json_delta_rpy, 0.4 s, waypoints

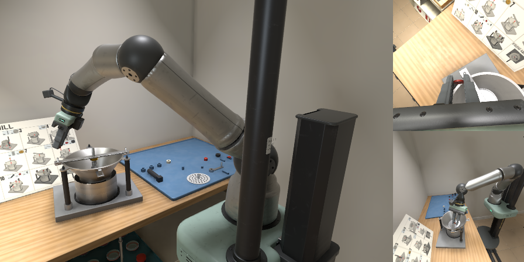R 584 350 255, 27 34 -90, 79 -61 0, 18. Base. Camera -352 550 567, 72 -63 -29, -65 -76 2

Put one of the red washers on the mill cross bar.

{"arm": {"position": {"x": -2.4, "y": 1.0, "z": 0.6}, "rotation": {"roll": -9.1, "pitch": 7.0, "yaw": 12.7}, "grip": 0.14}, "base": {"forward": 0.0, "left": 0.1, "turn_left": 0.0}}
